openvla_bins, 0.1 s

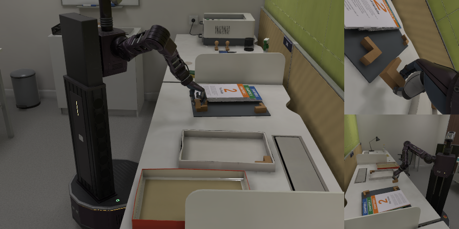R 129 -56 1823, 4 98 17, 99 -6 10, 20, tips 13 22 104, 19 55 106, 6 55 105, -8 34 49, -18 34 44. Base. Camera 812, -1 -91 -42

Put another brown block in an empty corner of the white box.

120 135 114 128 131 129 19 128 128 128 128 128 128 128 128 128 128 128 128 128 128 128 128 128 128
